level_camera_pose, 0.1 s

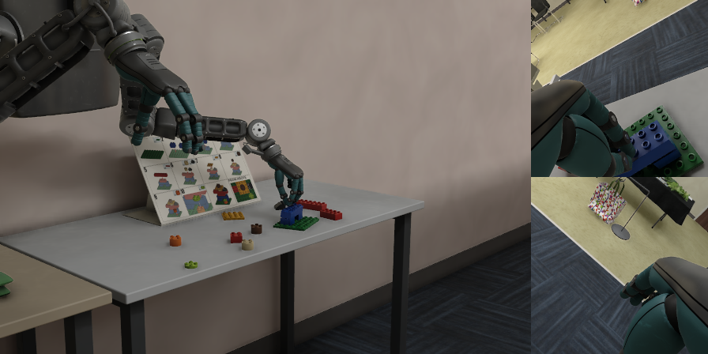R -152 171 1104, 0 100 0, 86 0 -52, 96, tips 15 -12 123, 21 106 124, 4 106 125, -13 107 122. L 66 502 2087, 0 100 0, -91 0 41, 0, tips 15 -43 124, 23 -51 125, 6 -51 125, -10 -42 60. Base. Camera 1308, 0 20 98, 100 0 0
R462543526500600500586500448096t500500500i500500500m500500500r500500500 L517625772500600500409500541000t500500500i500500500m500500500r500500500 B500500500

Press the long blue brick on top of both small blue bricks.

L515628771500600500409500541000t500498499m500501500
